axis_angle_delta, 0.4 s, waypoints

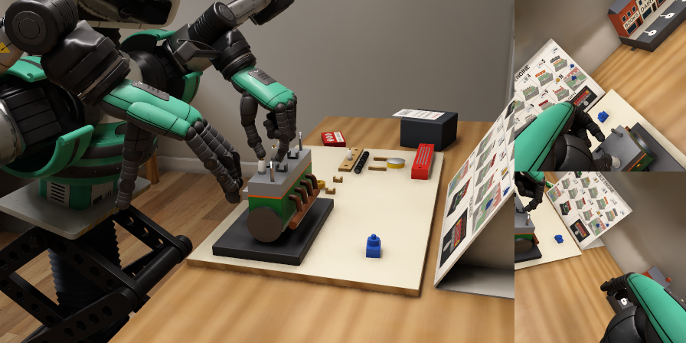R 456 -397 1028, 1 1 -100, 87 50 1, 96, tips 15 -12 123, 21 106 124, 4 106 125, -13 107 122, -28 104 102. L 453 -93 978, 0 0 -100, -99 17 0, 8, tips 14 -31 123, 15 -65 125, 6 -43 74, -10 -40 66, -22 -39 60. Base. Camera 759 -907 1256, -35 87 -34, 93 36 -6

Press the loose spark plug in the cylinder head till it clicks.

right position: 0.3 -0.1 -0.1; rotation: 0.19 0.98 -0.02 0.2; thumb: 0.0 0.0 0.0
left position: 0.2 0.1 -2.0; rotation: 1.00 0.00 -0.06 0.5; gripper: 1.6; thumb: 0.3 0.9 0.4; index: 0.0 0.0 0.0; middle: 0.0 0.0 0.0; ring: 0.0 0.0 0.0; little: 0.0 0.0 0.0
base: 0.0 0.0 0.0
